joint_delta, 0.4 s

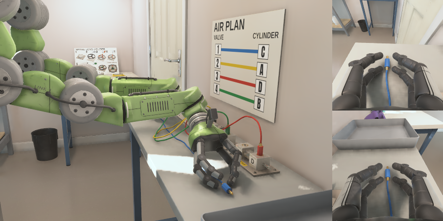R joints -10 -3 60 32 78 123 -37, 532 -337 28, -1 -87 -50, -100 1 0, 20, tips 18 -18 146, 18 18 146, -18 19 146, -18 -18 146. L joints -11 -1 63 26 78 122 -34, 540 323 28, 0 87 -49, 100 0 0, 20, tips 18 18 147, 18 -18 146, -18 -19 146, -18 18 146. Torso joints 632. Base. Camera 253 -830 321, 27 93 -24, 96 -28 -1

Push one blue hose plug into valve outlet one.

R501503493500505494506501t500500500i500500500m500500500r500499500 L501506491500505494506501t500500500i500500500m500501501r500500500 B500500500
